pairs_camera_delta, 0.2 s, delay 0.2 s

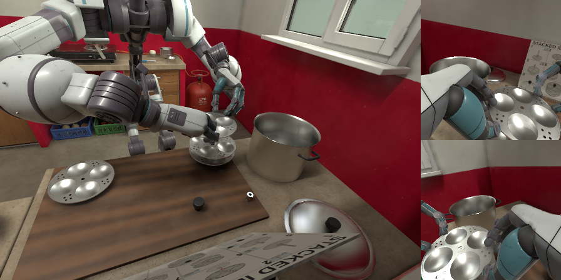R -31 -20 568, 21 29 94, 95 17 -26, 32, tips 16 29 153, 34 82 155, 8 80 153. L 43 -109 700, -34 94 -6, -85 -28 45, 30, tips 21 -33 153, 33 -83 155, 9 -84 155. Base. Camera 480, 8 -81 -58

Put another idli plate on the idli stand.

R: position x=+13 y=+1 z=+17 rotation rx=+0.4 ry=+0.1 rz=-0.5 grip=-1 thumb thumb_x=+6 thumb_y=+3 thumb_z=+0 index index_x=+0 index_y=+0 index_z=+0 middle middle_x=+1 middle_y=+3 middle_z=+2 | L: position x=+7 y=+6 z=+6 rotation rx=-0.5 ry=+0.0 rz=+0.2 grip=-1 thumb thumb_x=+6 thumb_y=-3 thumb_z=+0 index index_x=+0 index_y=+0 index_z=+0 middle middle_x=+1 middle_y=-3 middle_z=+2 | base forward=+0 left=+0 turn_left=+0.0
